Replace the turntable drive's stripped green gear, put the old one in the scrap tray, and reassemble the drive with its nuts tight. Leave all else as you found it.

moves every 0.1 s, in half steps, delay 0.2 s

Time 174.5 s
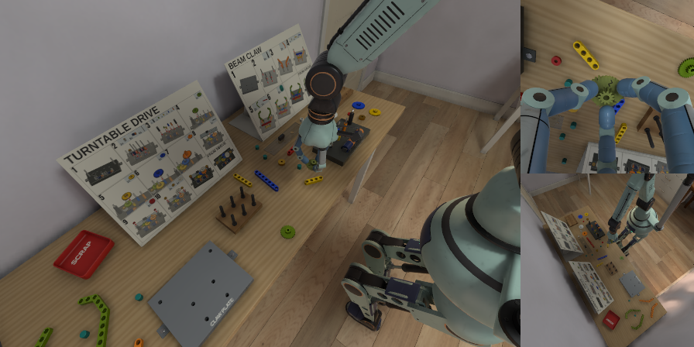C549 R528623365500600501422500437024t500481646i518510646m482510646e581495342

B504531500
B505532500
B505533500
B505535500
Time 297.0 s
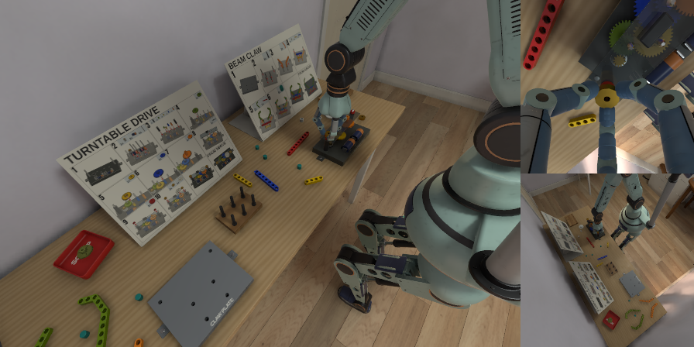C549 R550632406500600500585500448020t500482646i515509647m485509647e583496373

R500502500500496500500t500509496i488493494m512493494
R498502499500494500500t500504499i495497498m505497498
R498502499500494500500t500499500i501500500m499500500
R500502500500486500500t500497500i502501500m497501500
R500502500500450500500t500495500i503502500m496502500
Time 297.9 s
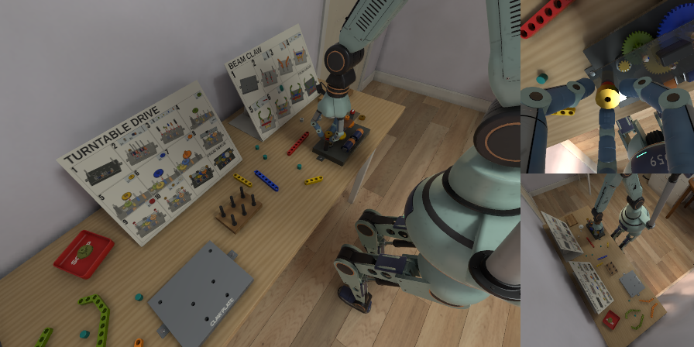C549 R550633406500600500600500504032t500476647i521512647m479512647e583497373

R500500500500390500500
R500500500500392500500
R500500500500390500500
R500500500500392500500
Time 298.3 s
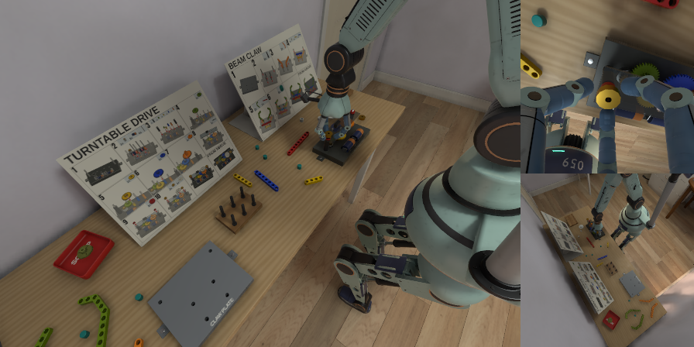C549 R549632406500600500565500576033t500476646i521512647m478513647e583496373

R500500500500390500500
R500500500500390500500
R500500500500390500500
R500500500500392500500
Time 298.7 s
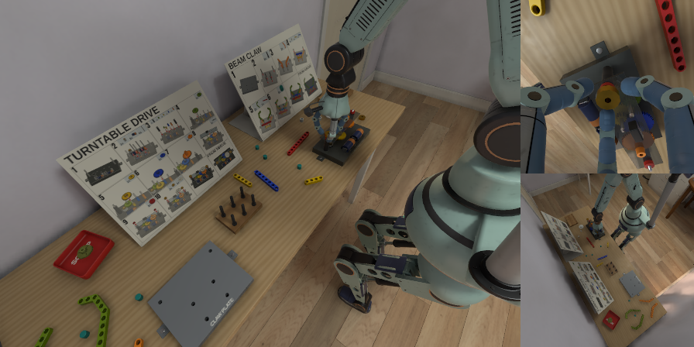C549 R549632406500600500488500599033t500476646i521513647m478513647e583496373

R500500502500392500500
R500500502500392500500
R500500500500392500500
R500500498500392500500
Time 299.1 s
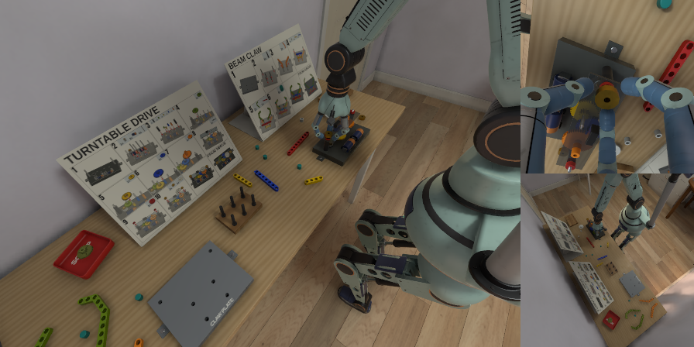C549 R549632406500600500419500559033t500476646i521513647m478513647e583496373

R500500500500390500500
R500500500500388500500
R500500500502390500500
R500500500502392500500
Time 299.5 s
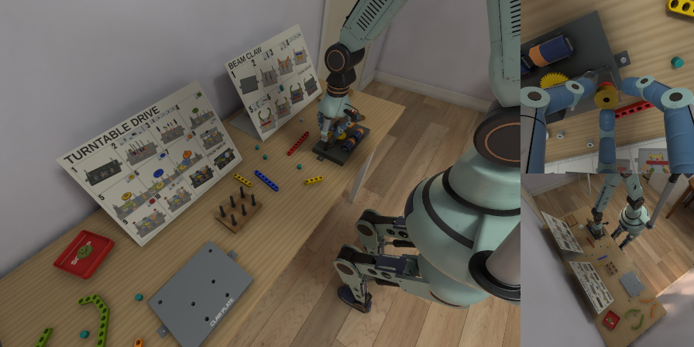C549 R549632406500600500404500470033t500476646i521513647m478513647e583496373

R500500500500392500500
R500500500500390500500
R500498500500390500500
R500498500502388500500
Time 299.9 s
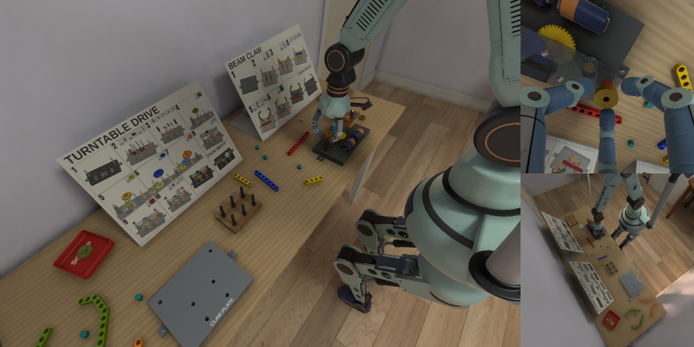C549 R549632406500600500447500415033t500476646i521513647m478513647e583496373

R500500500502390500500
R500500500500390500500
R500500500500398500500
R500500500500436500500
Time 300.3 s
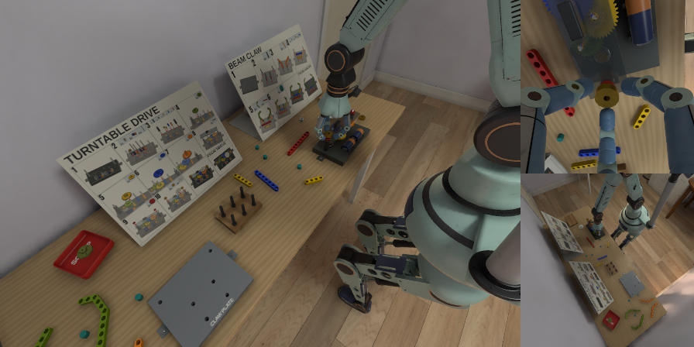C549 R549632406500600500527500404033t500476646i521513647m478513647e583496373

hold
hold
R500500500500500500500
hold
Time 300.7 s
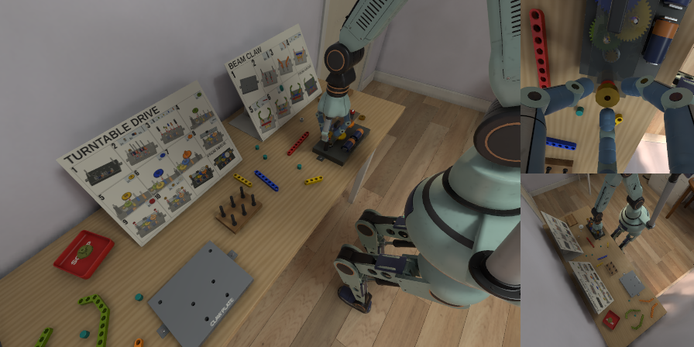C549 R549632406500600500553500415033t500476646i521513647m478513647e583496373

Rt500506500i494496500m505497500
R500500500500502500500t500503500i497498499m502499499
R500500500500506500500t500505498i493496497m507496497
R500500500500506500500t500505500i495497500m504497500
R500500500500506500500t500504500i501500500m503498501
R500500500500506500500t500499500i499500500m499501501
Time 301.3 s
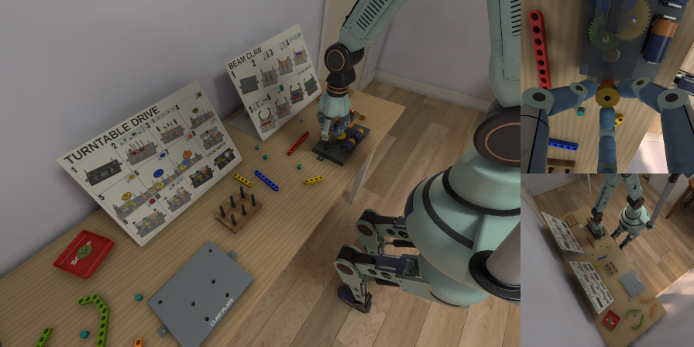C549 R549632406500600500550500413022t500481647i517510647m484509646e583496373

R500502500500512500500t500503498i493496496m504498497
R500502500500548500500t500507496i488493494m509495494
R500500500500588500500t500506497i490495495m507495496
R500500500500606500500t500506497m507495496
